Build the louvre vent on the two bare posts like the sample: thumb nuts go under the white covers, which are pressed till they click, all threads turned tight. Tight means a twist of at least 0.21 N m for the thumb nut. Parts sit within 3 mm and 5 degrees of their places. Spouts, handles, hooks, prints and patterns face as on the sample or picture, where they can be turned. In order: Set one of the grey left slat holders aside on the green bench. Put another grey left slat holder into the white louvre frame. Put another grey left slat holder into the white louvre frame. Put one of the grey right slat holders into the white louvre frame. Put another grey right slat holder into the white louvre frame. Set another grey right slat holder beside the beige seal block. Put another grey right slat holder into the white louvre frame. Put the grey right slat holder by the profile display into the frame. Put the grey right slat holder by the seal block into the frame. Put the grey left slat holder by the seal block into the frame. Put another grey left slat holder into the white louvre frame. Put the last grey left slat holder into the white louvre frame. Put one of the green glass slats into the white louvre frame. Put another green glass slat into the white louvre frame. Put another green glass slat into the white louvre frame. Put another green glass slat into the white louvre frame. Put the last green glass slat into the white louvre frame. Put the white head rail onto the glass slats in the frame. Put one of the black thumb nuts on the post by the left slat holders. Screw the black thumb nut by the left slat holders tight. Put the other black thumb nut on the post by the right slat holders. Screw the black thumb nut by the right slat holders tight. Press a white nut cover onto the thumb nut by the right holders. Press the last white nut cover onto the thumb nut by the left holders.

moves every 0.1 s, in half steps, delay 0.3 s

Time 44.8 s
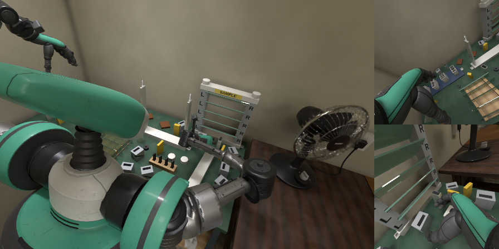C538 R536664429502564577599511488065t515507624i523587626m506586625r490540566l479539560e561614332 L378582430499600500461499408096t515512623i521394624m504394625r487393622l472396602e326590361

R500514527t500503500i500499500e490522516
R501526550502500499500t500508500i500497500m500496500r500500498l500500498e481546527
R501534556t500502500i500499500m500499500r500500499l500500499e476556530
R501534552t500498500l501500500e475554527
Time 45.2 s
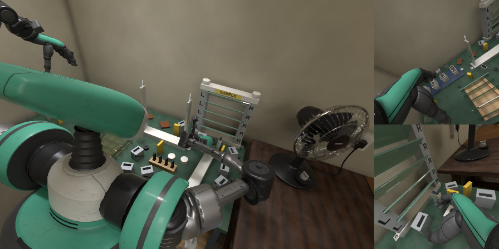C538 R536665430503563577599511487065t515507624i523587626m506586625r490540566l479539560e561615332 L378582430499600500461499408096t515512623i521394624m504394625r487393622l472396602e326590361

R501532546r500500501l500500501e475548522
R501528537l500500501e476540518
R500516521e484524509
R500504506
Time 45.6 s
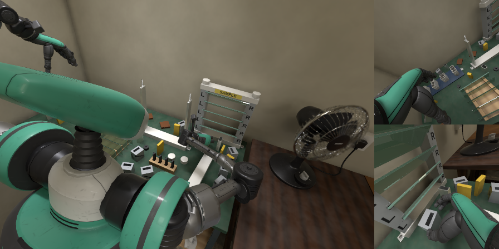C538 R537671441503563578599511487059t515511624i523585626m506584625r490540565l479539559e556625338 L378582430499600500461499408096t515512623i521394624m504394625r487393622l472396602e326590361

hold
hold
Rt500503500i500498500m500497500
Rt500505500i500495500m500495500
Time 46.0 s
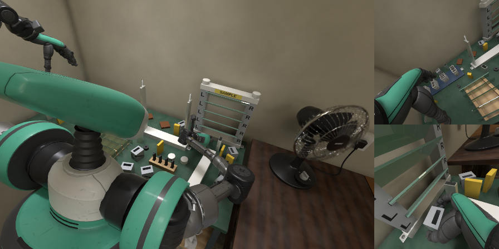C538 R537675446503563578599511487062t515508624i523585626m506585625r490540566l478539560e553631340 L378582430499600500461499408096t515512623i521394624m504394625r487393622l472396602e326590361

hold
Rt500505500i500495500m500495500
Rt500504500i500495500m500495500
Rt500504500i500495500m501500500
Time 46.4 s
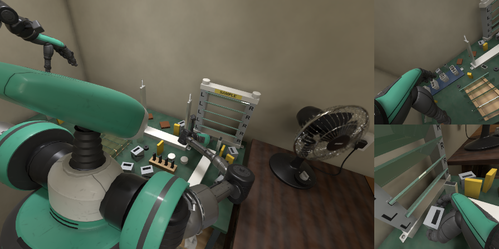C538 R537675446503563578599511487056t515511624i523582626m506581625r490540566l478539560e553631340 L378582430499600500461499408096t515512623i521394624m504394625r487393622l472396602e326590361

Rt500499500i500495500
Rt500507499i500497499m500496499
Rt502523496i499490498m499488497r500500497l501500498
Rt503538490i498484497m499482495
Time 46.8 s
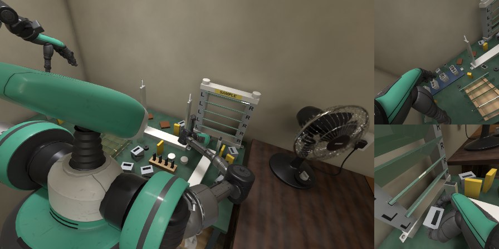C538 R537675446503563578599511487051t515513625i524578626m506579626r490540566l478539560e553631340 L378582430499600500461499408096t515512623i521394624m504394625r487393622l472396602e326590361

R500494500t504539488i498482496m499480494r500500497l501500497
R500468500t503539487i498480495m500478493r500500497l501500497e503504497
R500434500m500477493r500500497e506498494
R501414496500498500500r500500497l500500498e512480492
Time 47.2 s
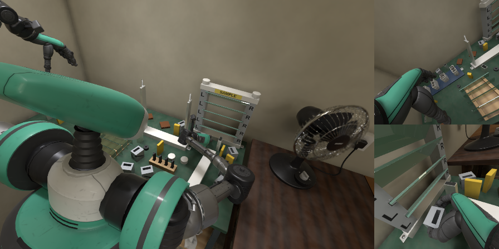C538 R537675446503563578599511487045t515517624i524575625m506578625r490540564l479539558e553631340 L378582430499600500461499408096t515512623i521394624m504394625r487393622l472396602e326590361

R500406487502492499500i498481496r500500497l500500498e520466483
R505420467500480500500e536466455
R507440450500470500500r500501497l500501498e547472427
R510466438500464500500e547478408
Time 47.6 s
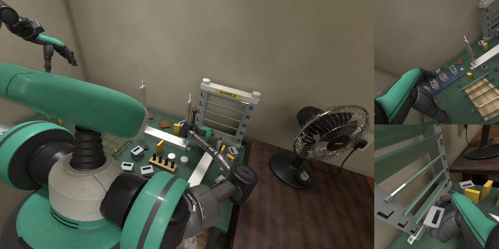C538 R537661445502563578599511489045t515517624i524575625m506578625r490540560l479539555e554629339 L378582430499600500461499408096t515512623i521394624m504394625r487393622l472396602e326590361

R510484436500462500500
R507496435500460500500r500501499l500501499
R507500435500460500500
R507500435498462501500
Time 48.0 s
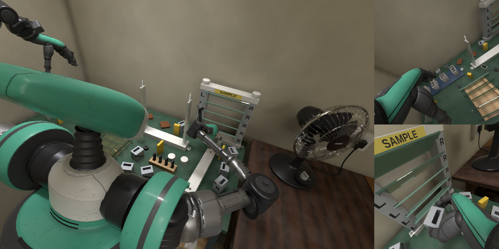C538 R538650434485563576599511511045t515517624i524574625m506578625r490541557l479540552e563623326 L378582430499600500461499408096t515512623i521394624m504394625r487393622l472396602e326590361

R508500437498462501500r499501499l500501499
R508500437501460502500
R508502437501460502500
R510502436498462501500
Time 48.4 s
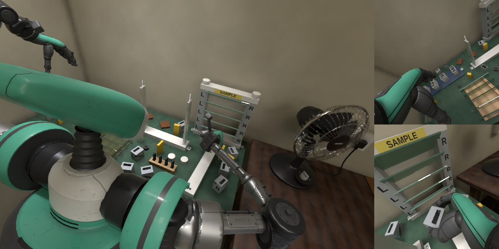C538 R538650420464563569592511538045t515517624i524574625m506578625r490541557l478541552e568619303 L378582430499600500461499408096t515512623i521394624m504394625r487393622l472396602e326590361

R508504439498462501500
R509504441500462500500
R509506441500462500500
R509508441500460500500
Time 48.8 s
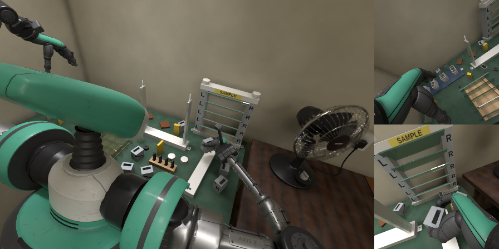C538 R539651406446563555577511563045t515517624i524574625m506578625r490542556l478542551e567614283 L378582430499600500461499408096t515512623i521394624m504394625r487393622l472396602e326590361

R509510441498460501500
R507510441498462501500
R505510440500460500500
R505512440500460500500
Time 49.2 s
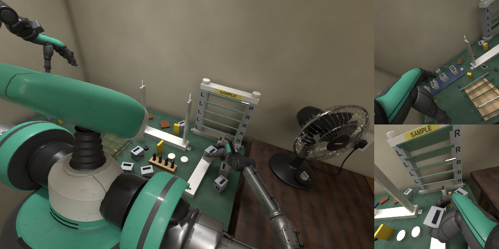C538 R540652393433563538557511582045t515517624i524574625m506578625r490542556l478542551e563610271 L378582430499600500461499408096t515512623i521394624m504394625r487393622l472396602e326590361

R505512440500460500500
R503514441499458502500
R503514443499458502500
R503516443500460500500
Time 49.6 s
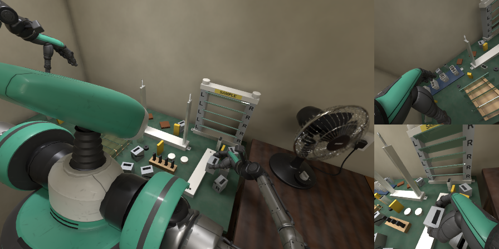C538 R541654379425564518532511594045t515517624i524574625m506578625r490542556l478542551e561609265 L378582430499600500461499408096t515512623i521394624m504394625r487393622l472396602e326590361

R503518443500460500500
R503518441498460501500
R501518441498460501500
R501518443499460498500
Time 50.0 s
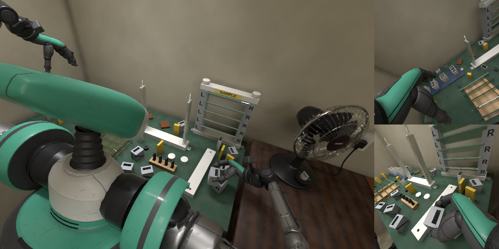C538 R542658366423563496503510599045t515517624i524574625m506578625r490542556l478542551e560609264 L378582430499600500461499408096t515512623i521394624m504394625r487393622l472396602e326590361

R501518443499460498500
R501516443498460501500
R501516443498462501500
R502514451500468500500e503508503
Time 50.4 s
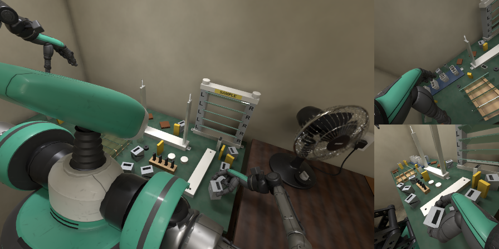C538 R543662353428564474475511596045t515517624i524574625m506578625r490542556l478542551e561609265 L378582430499600500461499408096t515512623i521394624m504394625r487393622l472396602e326590361

R501510464500476500500t502539488r500501500e503508503
R500504481500486500500e503506503
hold
hold
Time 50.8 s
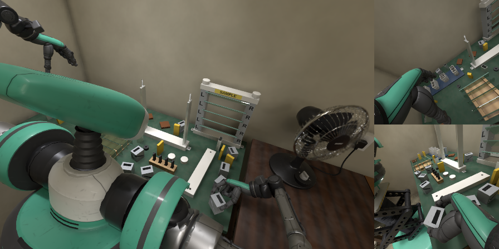C538 R543665341436564457451511587045t515517624i524574625m506578625r490542556l478542551e561610266 L378582430499600500461499408096t515512623i521394624m504394625r487393622l472396602e326590361

R501500502
hold
hold
R498524499
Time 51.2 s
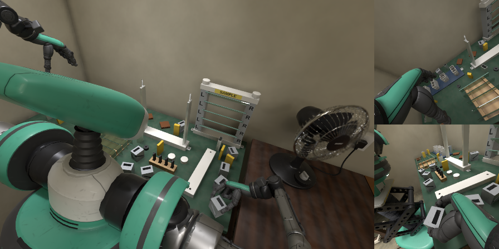C538 R544665339438563454448511585045t515516624i524574625m506578625r490543556l478542551e562611267 L378582430499600500461499408096t515512623i521394624m504394625r487393622l472396602e326590361

R497548497498500499500
R499548496
R500536500
R500524500
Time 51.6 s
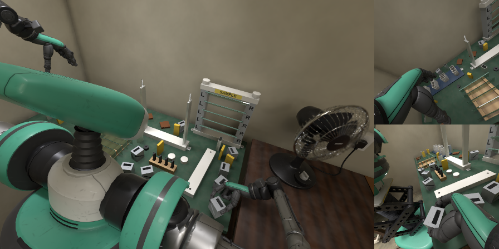C538 R543669339438563454448511585045t515516624i524574625m506578625r490543556l478542551e562611267 L378582430499600500461499408096t515512623i521394624m504394625r487393622l472396602e326590361

R501520498
hold
R501514496499502502500t504540487m499479494
R501514496
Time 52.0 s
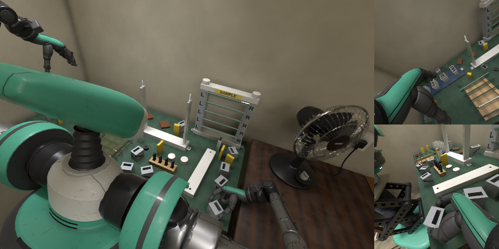C538 R543675340439564453448512584045t515516624i524573625m507577625r490543556l478542551e563612270 L377582430499600500461500408096t515512623i521394624m504394625r487393622l472396602e326590361

hold
R502500501500500500500
hold
R502502499
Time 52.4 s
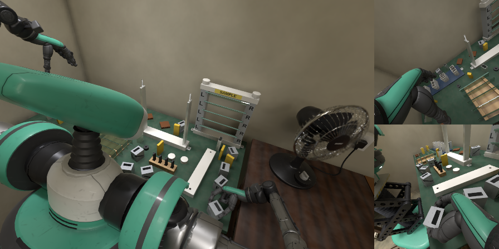C538 R543675340440565454448511584045t515515624i525573625m507577625r490543556l478542551e563612270 L377582430499600500461499408096t515512623i521394624m504394625r487393622l472396602e326590361

hold
R500500500500500500500
hold
hold
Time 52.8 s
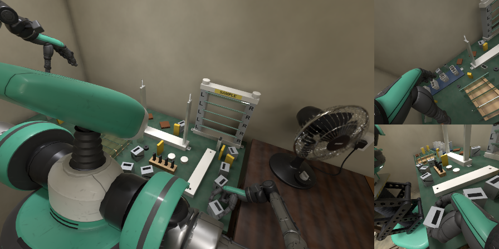C538 R543675340440566454447511584045t515516624i524573625m507577626r490543556l478542551e563612269 L378582430499600500461499408096t515512623i521394624m504394625r487393622l472396602e326590361

hold
R500500500500500500500
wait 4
Rt501523495i499490498m500488497
Rt500502500i500499500m500499500
Rt500499500i500501500m500501500
Rt500499500i500502500m500502500
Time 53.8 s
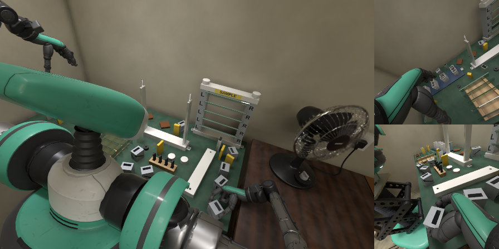C538 R543675340440566454447511584045t515516624i524573625m506577626r490543556l478542551e563612269 L378582430499600500461499408096t515512623i521394624m504394625r487393622l472396602e326590361

Rt500499500i500503500m500502500
Rt500499500i500503500m500502500
Rt500493500i499508500m500507500r500498502l500499501
Rt500490499i499514500m500511499r500499504l501498505
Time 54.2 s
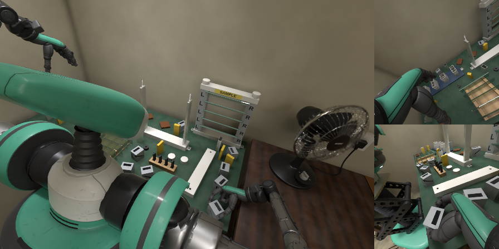C538 R543675340440566454447511584050t515513624i525575625m507579626r490543556l478542551e563612269 L378582430499600500461499408096t515512623i521394624m504394625r487393622l472396602e326590361

Rt500493499i499511500m500508499r500497505l500499503
Rt500497500i500505500m500503500r500499506l501499505
Rl501499504
Rr500501503
